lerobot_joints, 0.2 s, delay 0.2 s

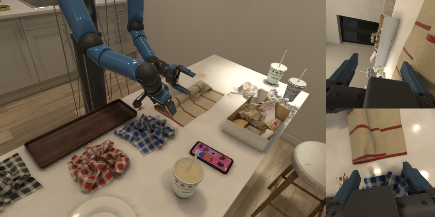R joints -1 29 69 30 -96 -84, 608 -91 1010, 0 50 -87, 100 -1 0, 94. L joints -23 -7 88 -93 -30 7, 577 124 1021, 99 13 -11, -11 -1 -99, 94. Torso joints 832. Base. Camera 1044 -642 1560, -49 61 -63, 73 68 9
{"right_j1.pos": -1.5, "right_j2.pos": 28.7, "right_j3.pos": 69.4, "right_j4.pos": 30.0, "right_j5.pos": -96.1, "right_j6.pos": -84.4, "right_grip.pos": 100, "left_j1.pos": -23.4, "left_j2.pos": -6.9, "left_j3.pos": 87.9, "left_j4.pos": -93.2, "left_j5.pos": -30.5, "left_j6.pos": 7.2, "left_grip.pos": 100, "t1.pos": 832.0, "forward.pos": 0.0, "left.pos": 0.0, "turn_left.pos": 0.0}

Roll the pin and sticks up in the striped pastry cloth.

{"right_j1.pos": -1.5, "right_j2.pos": 28.8, "right_j3.pos": 69.3, "right_j4.pos": 30.0, "right_j5.pos": -96.0, "right_j6.pos": -84.4, "right_grip.pos": 100, "left_j1.pos": -23.4, "left_j2.pos": -6.8, "left_j3.pos": 87.4, "left_j4.pos": -93.7, "left_j5.pos": -30.5, "left_j6.pos": 7.8, "left_grip.pos": 100, "t1.pos": 832.1, "forward.pos": 0.0, "left.pos": 0.0, "turn_left.pos": 0.0}
